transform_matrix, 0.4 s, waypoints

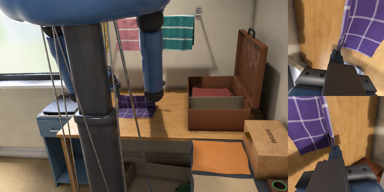R 558 -114 875, 43 7 -90, 90 0 43, 2. L 556 122 876, 44 -6 -90, -90 0 -44, 2. Base. Camera -981 -388 1516, 90 19 -38, 17 -98 -8
right matrix: -0.036 0.902 0.431 0.558 0.997 0.004 0.074 -0.114 0.065 0.432 -0.899 0.875; gripper: 0.002
left matrix: -0.026 -0.899 0.437 0.556 -0.998 -0.003 -0.065 0.122 0.059 -0.438 -0.897 0.876; gripper: 0.002
base: 0.000 0.000 0.000

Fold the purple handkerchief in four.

right matrix: -0.038 0.895 0.445 0.530 0.997 0.007 0.071 -0.115 0.061 0.446 -0.893 0.866; gripper: 0.001
left matrix: -0.023 -0.891 0.453 0.529 -0.998 -0.006 -0.063 0.122 0.059 -0.454 -0.889 0.867; gripper: 0.000
